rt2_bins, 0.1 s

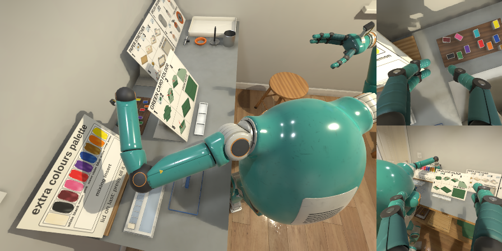R 293 -198 389, 3 99 -11, 99 -2 12, 126, tips 0 -75 146, 12 74 147, -12 74 147. L 316 650 153, 21 29 -93, 74 -67 -4, 33, tips 0 26 145, 12 -25 147, -12 -25 147. Base. Camera -211 409 847, 54 -5 -84, -19 -98 -7

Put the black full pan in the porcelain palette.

0 128 128 128 128 128 128 0 128 128 128 128 128 128 128 128 128 136 127 118 119 133 138 188 128 128 128 128 128 128 128 128 128 128 128 128
